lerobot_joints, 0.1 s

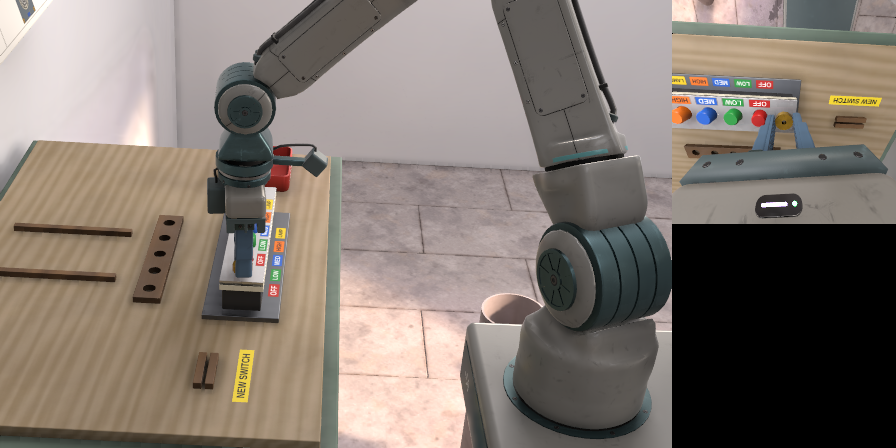R joints 67 33 49 117 -35 46 -4, 451 -203 960, 0 0 -100, -12 99 0, 25. Torso joints 545. Base. Camera 378 915 1661, -3 -87 -50, -100 1 5
{"j1.pos": 66.8, "j2.pos": 32.6, "j3.pos": 49.5, "j4.pos": 116.5, "j5.pos": -34.5, "j6.pos": 46.3, "j7.pos": -3.5, "grip.pos": 22, "t1.pos": 544.8, "forward.pos": 0.0, "left.pos": 0.0, "turn_left.pos": 0.0}

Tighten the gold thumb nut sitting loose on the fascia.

{"j1.pos": 60.3, "j2.pos": 29.5, "j3.pos": 40.8, "j4.pos": 116.4, "j5.pos": -27.8, "j6.pos": 43.8, "j7.pos": 21.6, "grip.pos": 0, "t1.pos": 544.6, "forward.pos": 0.0, "left.pos": 0.0, "turn_left.pos": 0.0}
